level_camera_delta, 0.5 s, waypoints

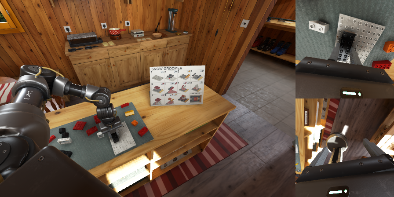R 462 310 135, 0 100 0, 88 0 -47, 110. L -205 651 400, 0 100 0, 88 0 48, 30. Base. Head 28 42. Camera 690, 0 67 74, 100 0 0

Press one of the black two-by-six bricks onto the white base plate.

R500500500 L500521500500500500489 B500500500 E499500
